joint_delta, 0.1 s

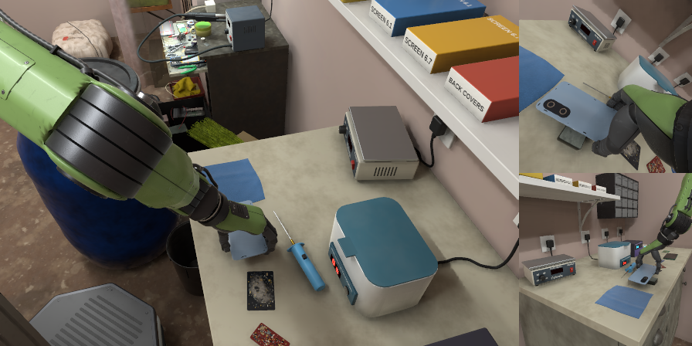R joints -61 82 109 -46 121, 256 -511 38, -5 -1 -100, 68 -73 -2, 57, tips 15 10 124, 21 85 125, 4 79 125, -13 83 122. Torso joints 881. Camera -139 -774 728, 61 35 -71, 50 -87 0

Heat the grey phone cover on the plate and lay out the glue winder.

R482527511481531485t502517499i500488499m500499500r500499500
